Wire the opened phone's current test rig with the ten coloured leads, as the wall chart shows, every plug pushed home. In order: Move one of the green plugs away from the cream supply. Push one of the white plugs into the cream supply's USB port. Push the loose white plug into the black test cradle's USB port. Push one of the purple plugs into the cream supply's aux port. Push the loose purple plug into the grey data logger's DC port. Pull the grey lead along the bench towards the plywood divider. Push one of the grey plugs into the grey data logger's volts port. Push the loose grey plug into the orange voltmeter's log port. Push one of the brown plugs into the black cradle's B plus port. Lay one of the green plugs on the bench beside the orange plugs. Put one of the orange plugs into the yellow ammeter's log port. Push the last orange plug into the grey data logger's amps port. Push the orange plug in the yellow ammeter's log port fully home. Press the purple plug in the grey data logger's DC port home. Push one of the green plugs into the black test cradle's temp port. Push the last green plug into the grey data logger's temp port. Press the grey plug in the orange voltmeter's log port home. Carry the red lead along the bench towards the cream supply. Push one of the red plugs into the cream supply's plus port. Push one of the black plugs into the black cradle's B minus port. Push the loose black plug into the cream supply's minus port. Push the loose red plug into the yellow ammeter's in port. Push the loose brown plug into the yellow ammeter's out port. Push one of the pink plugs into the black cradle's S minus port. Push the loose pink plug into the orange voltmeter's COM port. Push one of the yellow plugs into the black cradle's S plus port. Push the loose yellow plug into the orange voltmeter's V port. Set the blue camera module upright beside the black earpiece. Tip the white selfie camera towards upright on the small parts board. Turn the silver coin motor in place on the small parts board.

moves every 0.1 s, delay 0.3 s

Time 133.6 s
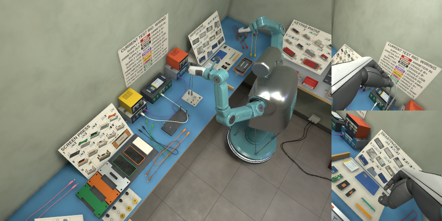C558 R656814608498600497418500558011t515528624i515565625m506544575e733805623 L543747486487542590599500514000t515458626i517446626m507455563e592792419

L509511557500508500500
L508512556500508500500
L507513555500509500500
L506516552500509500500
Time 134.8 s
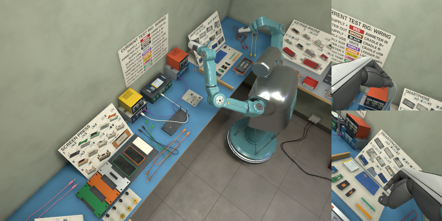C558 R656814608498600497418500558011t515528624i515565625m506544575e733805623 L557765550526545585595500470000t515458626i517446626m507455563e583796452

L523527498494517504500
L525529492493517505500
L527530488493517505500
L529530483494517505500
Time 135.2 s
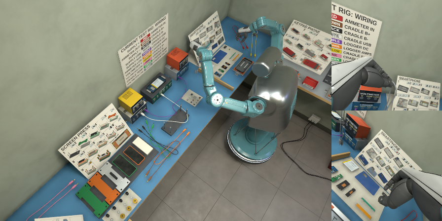C558 R656814608498600497418500558011t515528624i515565625m506544575e733805623 L565777554542552574586502450000t515458626i517446626m507455563e581802452

L531530478494516504500
L532530475494515504500
L533531474494514504500
L532532475495514504500
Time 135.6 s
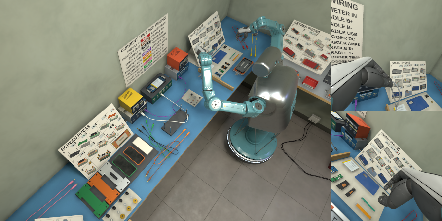C558 R656814608498600497418500558011t515528624i515565625m506544575e733805623 L578790547554562557571503430000t515458626i517446626m507455563e579809446

L530534475496513503500
L528535476497511501500
L527535477498510500500
L525536480499509500500e505518476
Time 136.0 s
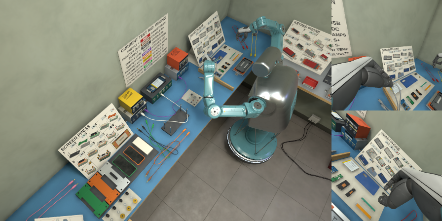C558 R656814608498600497418500558011t515528624i515565625m506544575e733805623 L591803536559569541556501417000t515458626i517446626m507455563e579817436

L523537481499508500500e507517475
L521537482500507500500e508518477
L520537483500507500500e509516477
L518538485500506500500
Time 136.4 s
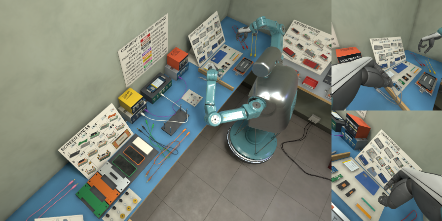C558 R656814608498600497418500558011t515528624i515565625m506544575e733805623 L603819526564571531544500410000t515458626i517446626m507455563e581825426

L516538487500505500500
L514537488499504500500
L512536490499503500500
L511533491500502500500
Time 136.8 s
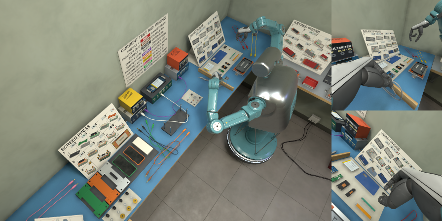C558 R656814608498600497418500558011t515528624i515565625m506544575e733805623 L611835519566571526536501407000t515458626i517446626m507455563e585832416

L510530492500502500500
L508527493500502500500
L507524494
L506521495500501500500
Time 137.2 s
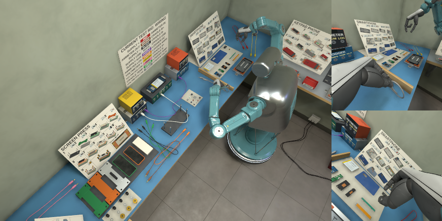C558 R656814608498600497418500558011t515528624i515565625m506544575e733805623 L616849515567571523532500405000t515458626i517446626m507455563e589836410

L505518496
L503514497499501500500
L503510498
L502508499500501500500
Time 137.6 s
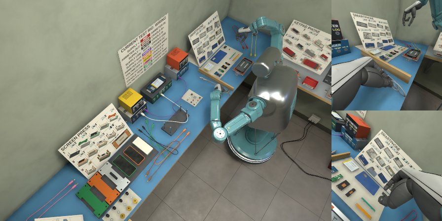C558 R656814608498600497418500558011t515528624i515565625m506544575e733805623 L620860512567571521530500405000t515458626i517446626m507455563e592839407

L501505499
hold
hold
hold
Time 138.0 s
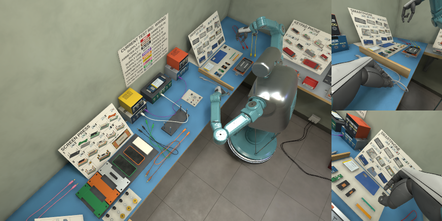C558 R656814608498600497418500558011t515528624i515565625m506544575e733805623 L620863511568571520529500404000t515458626i517446626m507455563e593840406

L497494497499499501500
L493487493499497502500
L488478488499495504500
L484471485498493505500
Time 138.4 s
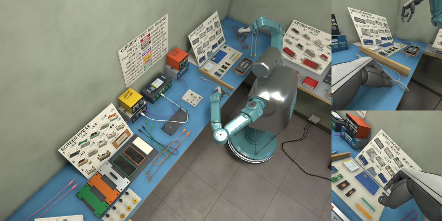C558 R656814608498600497418500558011t515528624i515565625m506544575e733805623 L620863511567571520529500404000t515458626i517446626m507455563e593839406

L482467483497492505500e510476484
L482466483498492505500
L482467483498493505500
L482468484498493505500
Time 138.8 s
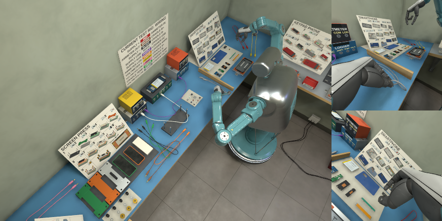C558 R656814608498600497418500558011t515528624i515565625m506544575e733805623 L612850504559577525540499408000t515458626i517446626m507455563e596831400

L482469484498494504500
L482470484498494503500
L483472485499495502500
L484474486500496501500
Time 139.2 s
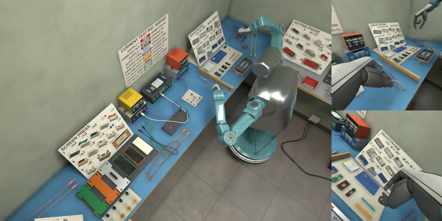C558 R656814608498600497418500558011t515528624i515565625m506544575e733805623 L605838498552581528548500412000t515458626i517446626m507455563e600825395

L484475486500497500500
L484477486499497500500
L487486489
L492497493500501501500
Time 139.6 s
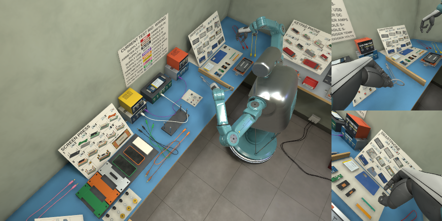C558 R656814608498600497418500558011t515528624i515565625m506544575e733805623 L597825491548582531554500416000t515458626i517446626m507455563e601823394

L500514500500504501500
L507527506499506501500
L510534509499508501500
L511535510500508501500
